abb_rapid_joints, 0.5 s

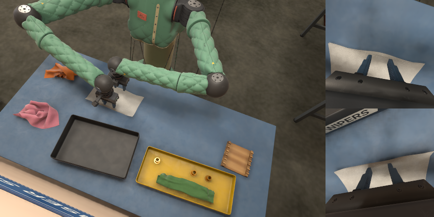R joints 99 29 -103 108 -86 80 76, 714 -8 38, 1 -1 -100, 1 -100 1, 46. L joints 98 31 -101 123 91 -80 92, 587 -4 36, 0 -1 -100, -1 100 -1, 46. Torso joints 544. Base. Camera 1150 373 1089, -45 -8 -89, -35 93 9
T_ROB_R: MoveAbsJ [98.9,29.4,-102.9,107.6,-86.1,79.7,76.4], vmax, fine, tool0;
T_ROB_R: g_MoveTo 45.9;
T_ROB_L: MoveAbsJ [98.1,31.0,-101.5,122.9,91.4,-79.8,91.9], vmax, fine, tool0;
T_ROB_L: g_MoveTo 45.5;
Set_torso [544.0];
Set_base [0.0,0.0,0.0];

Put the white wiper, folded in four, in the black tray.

T_ROB_R: MoveAbsJ [97.8,29.3,-103.5,107.5,-87.3,78.9,76.7], vmax, fine, tool0;
T_ROB_L: MoveAbsJ [97.1,30.8,-102.1,122.8,89.9,-79.2,92.1], vmax, fine, tool0;
Set_base [0.0,-0.2,0.0];
